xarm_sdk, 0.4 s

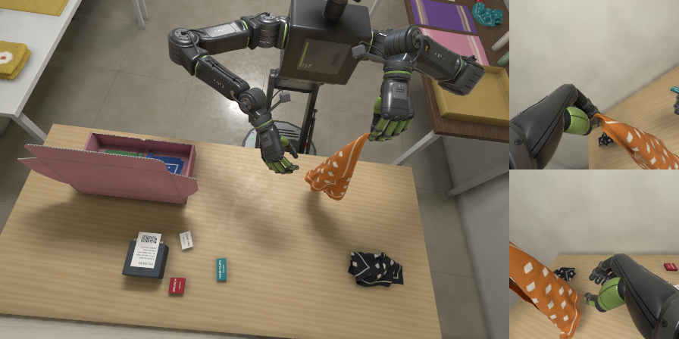R 531 -93 330, 8 75 -65, 100 -6 4, 26, tips 15 26 125, 21 67 126, 4 67 125, -13 68 121, -28 70 109. L 525 72 506, 34 1 -94, -94 1 -34, 0, tips 13 -38 125, 20 -51 126, 4 -47 126, -13 -47 122, -28 -49 109. Base. Camera 932 -258 1082, -43 6 -90, -8 99 10
right.set_servo_cartesian([531.0, -93.0, 329.7, 176.1, -49.0, 89.5])
right.set_gripper_position(228)
right.move_thumb(15.1, 26.5, 124.7)
right.move_index(20.9, 67.2, 125.9)
right.move_middle(3.9, 67.3, 125.1)
right.move_ring(-13.0, 67.9, 121.5)
right.move_little(-27.6, 69.8, 108.8)
left.set_servo_cartesian([524.9, 72.5, 506.0, -160.1, 0.5, -90.2])
left.set_gripper_position(0)
left.move_thumb(13.3, -37.8, 125.1)
left.move_index(19.5, -50.6, 125.6)
left.move_middle(4.5, -47.3, 125.6)
left.move_ring(-12.7, -47.0, 122.0)
left.move_little(-27.7, -49.4, 108.8)
base.move(0.0, 0.0, 0.0)

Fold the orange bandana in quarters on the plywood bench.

right.set_servo_cartesian([522.7, -98.4, 286.7, 176.0, -55.9, 85.5])
right.set_gripper_position(227)
right.move_thumb(15.0, 25.8, 124.9)
right.move_index(21.0, 67.9, 125.6)
right.move_middle(4.0, 67.4, 125.0)
right.move_ring(-12.9, 67.1, 121.7)
left.set_servo_cartesian([524.9, 72.6, 506.0, -160.1, 0.6, -90.3])
left.move_thumb(16.3, -57.8, 117.6)
left.move_index(19.4, -39.0, 120.9)
left.move_middle(4.8, -43.0, 123.5)
left.move_little(-27.6, -50.0, 108.8)
